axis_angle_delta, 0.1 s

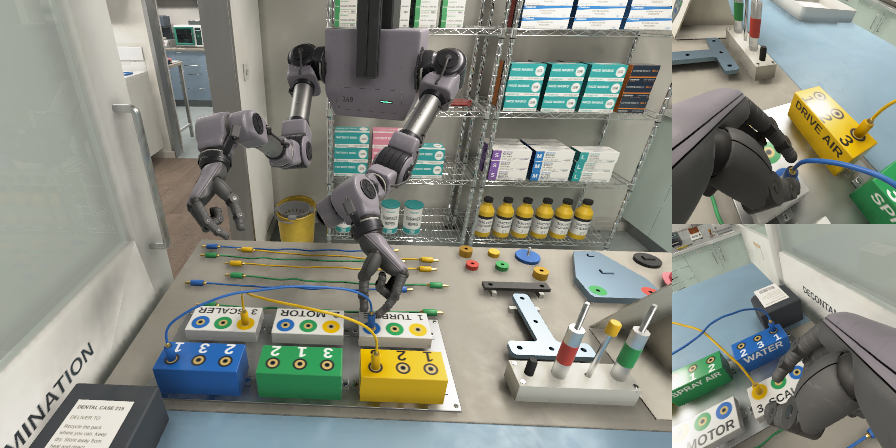R 738 -86 172, 19 68 -70, 91 -39 -13, 11, tips 15 28 124, 22 64 126, 5 44 74, -11 40 66, -27 38 60. L 748 202 71, 70 -11 -70, 0 -99 15, 7, tips 12 -30 124, 21 -59 126, 5 -45 63, -12 -43 56, -28 -40 51. Base. Camera 1274 312 537, -83 -29 -48, -33 94 1

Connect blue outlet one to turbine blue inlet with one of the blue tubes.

right position: 0.0 0.0 -0.1; gripper: 1.1; thumb: 0.0 0.0 0.0; index: 0.0 0.0 0.0; middle: 0.0 0.0 0.0; ring: 0.0 -0.1 0.0; little: 0.0 0.0 -0.1
left position: 0.0 -0.1 0.3; rotation: 0.87 0.49 -0.01 0.4; gripper: 1.1; thumb: 0.3 0.2 0.0; index: 0.1 -0.6 0.0; middle: 0.0 0.2 0.8; ring: 0.0 0.1 0.5; little: 0.0 0.1 0.4
